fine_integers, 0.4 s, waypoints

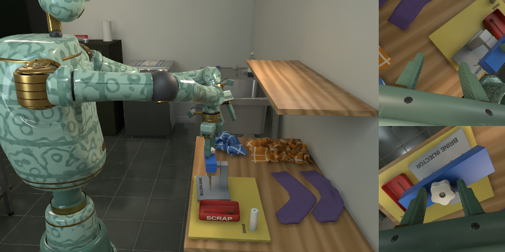R 536 11 185, 0 0 -100, 45 89 0, 48. L 644 178 245, 28 -54 -79, -89 -46 0, 56. Base. Camera 312 -1067 696, 12 93 -35, 99 -13 0
53556,1126,18456,7344,30539,-39,4755,64363,17846,24513,22980,-14040,7779,5569,0,0,0

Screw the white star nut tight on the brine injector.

53652,1147,18485,6392,30755,-39,2350,64355,17843,24522,22980,-14039,7779,5569,-6,2,0
